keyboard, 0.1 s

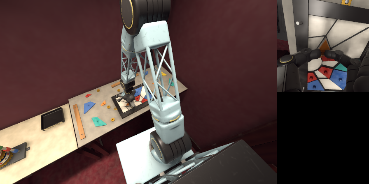R -80 806 500, -2 100 1, -58 -1 82, 7, tips 0 -17 157, 30 125 157, 0 14 159, -30 126 156. Base. Head -24 52. Camera 1705, 0 79 62, 100 0 0

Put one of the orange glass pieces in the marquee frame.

> f3 x7
